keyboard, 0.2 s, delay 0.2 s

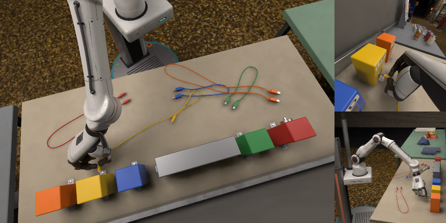R -295 660 9, 12 92 -37, -96 0 -29, 0, tips 24 52 154, 26 77 157, 9 64 88, -14 61 79, -31 60 71. Base. Camera 1510, -4 94 33, 100 4 0

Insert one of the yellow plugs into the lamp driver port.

> d1 r1 s5 q1
